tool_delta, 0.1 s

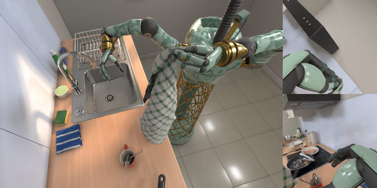R -135 468 425, 57 59 -57, -65 -10 -75, 60, tips 13 3 105, 18 75 105, 3 75 105. L 72 226 266, -96 -12 24, 24 2 97, 0, tips 13 -34 105, 17 -40 105, 3 -36 105. Camera 1771, -4 83 56, 100 4 0

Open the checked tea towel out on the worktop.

R450494528498500506501t500500500i500500500m500501500 L503498500502502499500t502479490i499515493m502505497
